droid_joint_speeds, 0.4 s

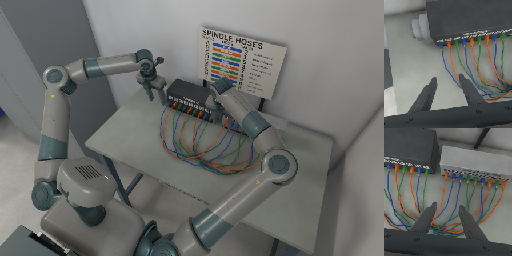R joints 123 35 -100 93 -76 90 -121, 655 -197 178, 25 -1 -97, -3 -100 0, 59. L joints 126 27 -109 85 114 -86 52, 667 150 178, 18 -1 -98, -3 -100 1, 59. Torso joints 511. Base. Camera -85 -398 1006, 60 29 -75, 43 -90 0

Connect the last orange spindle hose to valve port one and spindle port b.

done
